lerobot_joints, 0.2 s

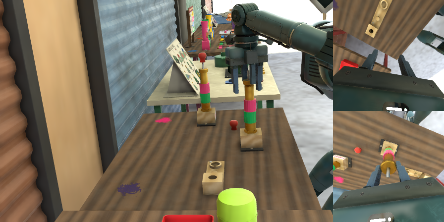R joints 108 21 -85 110 -70 95 -121, 347 -26 981, 0 -1 -100, -52 85 -1, 42. L joints 135 67 -108 115 -64 104 -21, 356 301 1035, 1 0 -100, -94 -34 -1, 58. Torso joints 291. Base. Camera 362 1486 1339, 19 -94 -29, -98 -17 -10
{"right_j1.pos": 108.1, "right_j2.pos": 21.2, "right_j3.pos": -85.3, "right_j4.pos": 110.1, "right_j5.pos": -70.1, "right_j6.pos": 95.0, "right_j7.pos": -121.2, "right_grip.pos": 38, "left_j1.pos": 135.4, "left_j2.pos": 66.9, "left_j3.pos": -107.9, "left_j4.pos": 115.5, "left_j5.pos": -64.4, "left_j6.pos": 104.1, "left_j7.pos": -21.4, "left_grip.pos": 53, "t1.pos": 290.5, "forward.pos": 0.0, "left.pos": 0.0, "turn_left.pos": 0.0}

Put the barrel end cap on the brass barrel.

{"right_j1.pos": 107.9, "right_j2.pos": 21.4, "right_j3.pos": -85.4, "right_j4.pos": 110.4, "right_j5.pos": -70.3, "right_j6.pos": 94.9, "right_j7.pos": -121.1, "right_grip.pos": 29, "left_j1.pos": 135.4, "left_j2.pos": 66.9, "left_j3.pos": -107.9, "left_j4.pos": 115.5, "left_j5.pos": -64.4, "left_j6.pos": 104.1, "left_j7.pos": -21.4, "left_grip.pos": 53, "t1.pos": 290.6, "forward.pos": -0.1, "left.pos": 0.0, "turn_left.pos": 0.0}
